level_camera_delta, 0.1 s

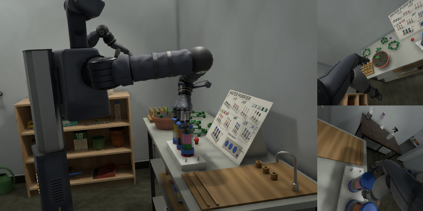R 108 332 1174, 0 100 0, -27 0 -96, 59, tips 14 10 124, 24 83 125, 7 84 126, -10 40 66, -22 39 59. L -211 75 1644, 0 100 0, -94 0 -35, 96, tips 15 12 123, 21 -106 124, 4 -106 125, -13 -107 122, -28 -104 102. Base. Camera 502, -1 20 98, 100 5 0

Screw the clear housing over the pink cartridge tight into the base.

R499501501500500500491t501505500i500495500m500495500r500500500l500500500 L499500500
